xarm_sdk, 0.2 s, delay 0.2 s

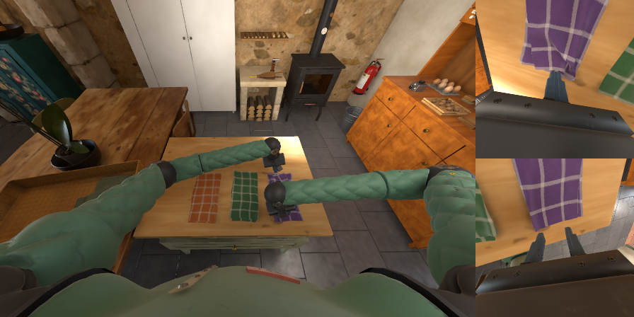R 423 -214 863, 0 -33 -94, 11 -94 33, 40. L 684 -221 842, 0 -27 -96, 1 96 -27, 0. Base. Head 0 50. Camera 141 -4 1608, 64 0 -77, 0 -100 0
right.set_servo_cartesian([423.5, -213.5, 862.9, 160.7, 1.9, 5.9])
right.set_gripper_position(312)
left.set_servo_cartesian([683.9, -221.1, 842.1, -164.3, 0.1, 179.7])
left.set_gripper_position(0)
base.move(0.0, 0.0, 0.0)
head.move(-0.1, 49.9)

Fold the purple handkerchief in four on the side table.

right.set_servo_cartesian([428.7, -253.9, 879.1, 169.5, 2.3, 15.6])
right.set_gripper_position(374)
left.set_servo_cartesian([680.2, -254.2, 839.1, -173.8, 0.4, 179.7])
left.set_gripper_position(3)
base.move(0.0, 0.1, 0.0)
